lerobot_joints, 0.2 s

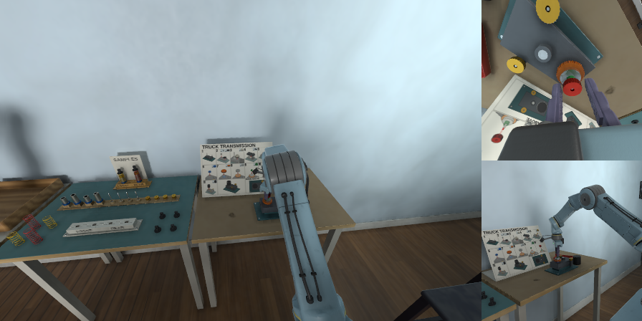R joints -7 47 -19 76 -3 70 93, 672 -41 913, 0 0 -100, -80 60 0, 33. Torso joints 476. Camera 30 174 1488, 86 -10 -51, -11 -99 0
{"j1.pos": -6.8, "j2.pos": 47.1, "j3.pos": -19.1, "j4.pos": 75.9, "j5.pos": -3.4, "j6.pos": 70.1, "j7.pos": 92.7, "grip.pos": 46, "t1.pos": 475.8}

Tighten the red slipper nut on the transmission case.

{"j1.pos": -3.3, "j2.pos": 46.6, "j3.pos": -11.5, "j4.pos": 75.3, "j5.pos": -9.6, "j6.pos": 69.4, "j7.pos": 68.7, "grip.pos": 46, "t1.pos": 475.8}
